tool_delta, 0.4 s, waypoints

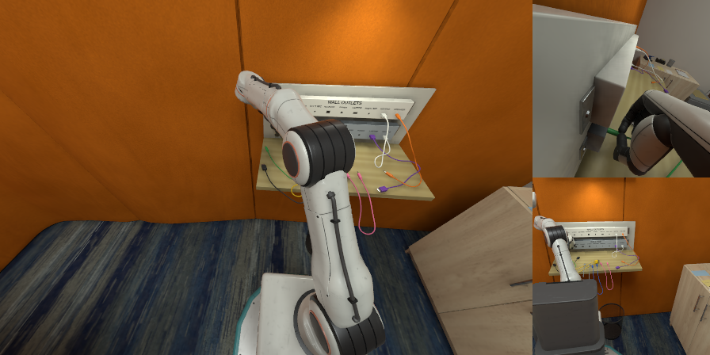R 91 482 690, 5 96 28, 98 1 -19, 0, tips 23 57 155, 26 77 157, 9 62 94, -14 60 84, -30 58 76. Base. Camera 1418, 0 74 67, 100 0 0

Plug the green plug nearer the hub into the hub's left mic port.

R512500501500500499500t504516491i504483490m500501498r499501498l501501498 B500500500
